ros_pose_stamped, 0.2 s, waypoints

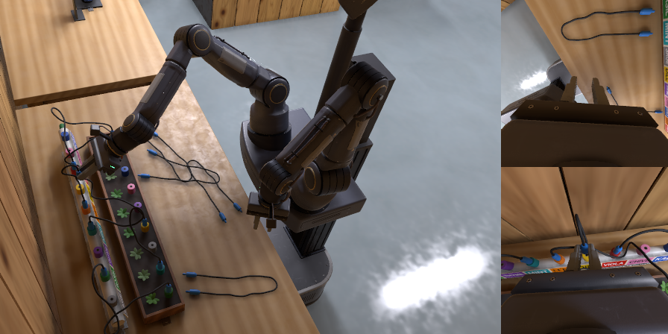R 721 -77 192, 77 -3 -64, -4 -100 0, 13. L 291 257 181, 0 0 -100, 86 -52 0, 28. Base. Camera 767 863 1326, -35 -54 -76, -90 41 13
right_pose: {position: {x: 0.7213, y: -0.0775, z: 0.1921}, orientation: {x: 0.904, y: -0.018, z: 0.426, w: 0.010}}
right_gripper: {position: 0.0130}
left_pose: {position: {x: 0.2910, y: 0.2575, z: 0.1808}, orientation: {x: 0.871, y: 0.491, z: 0.001, w: 0.002}}
left_gripper: {position: 0.0285}
base: {forward: 0.0000, left: 0.0000, turn_left: 0.000}

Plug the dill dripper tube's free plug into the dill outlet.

right_pose: {position: {x: 0.7257, y: -0.0802, z: 0.1812}, orientation: {x: 0.904, y: -0.001, z: 0.427, w: 0.002}}
right_gripper: {position: 0.0001}
base: {forward: 0.0000, left: -0.0001, turn_left: 0.000}
